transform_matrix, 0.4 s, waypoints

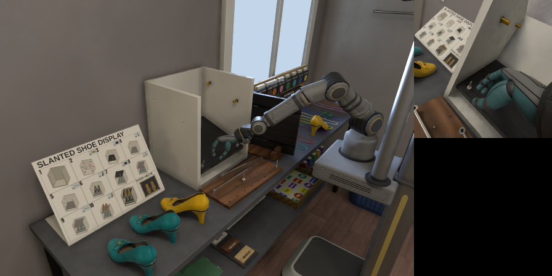R 503 429 141, 16 36 -92, 94 24 25, 18, tips 13 24 104, 20 54 105, 6 55 105. Base. Camera -153 1293 773, 57 -69 -45, -76 -65 2
matrix: -0.309 0.938 0.157 0.503 0.902 0.238 0.359 0.429 0.300 0.252 -0.920 0.141; gripper: 0.018; thumb: 0.013 0.024 0.104; index: 0.020 0.054 0.105; middle: 0.006 0.055 0.105
base: 0.000 0.000 0.000

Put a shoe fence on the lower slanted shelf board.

matrix: -0.115 0.993 -0.011 0.493 0.979 0.115 0.169 0.395 0.169 0.009 -0.985 0.111
